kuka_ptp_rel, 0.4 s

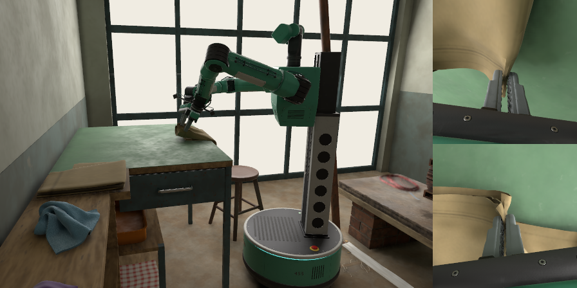R joints 85 37 -90 94 86 -58 22, 672 -94 874, 25 41 -88, 59 -78 -20, 5. L joints 113 21 -126 108 -109 49 -73, 622 50 874, 46 -12 -88, -15 97 -21, 8. Torso joints 552. Base. Camera 331 1747 1225, 7 -97 -25, -100 -8 1

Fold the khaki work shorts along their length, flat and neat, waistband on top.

R: PTP_REL {A1 -0.33, A2 -1.19, A3 -0.10, A4 -2.03, A5 0.84, A6 -0.92, A7 -1.01}
R: GRIP(2.3)
L: PTP_REL {A1 -0.86, A2 0.11, A3 -0.09, A4 -1.59, A5 1.92, A6 -0.83, A7 -2.40}
L: GRIP(4.1)
